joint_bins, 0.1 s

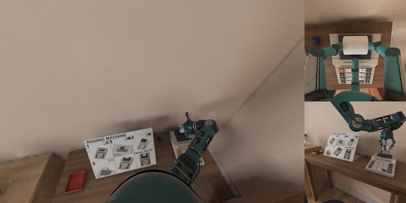R joints 42 32 72 53 -106 76, 524 -232 145, 30 6 -95, -29 -94 -16, 53, tips 0 -39 153, 35 20 152, -22 13 149. Torso joints 720. Base. Head 3 45. Camera 112 3 858, 71 3 -70, 4 -100 0

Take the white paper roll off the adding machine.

127 124 141 128 127 137 66 128 128 128 128 128 128 128 128 128 128 128 128 128 128 128
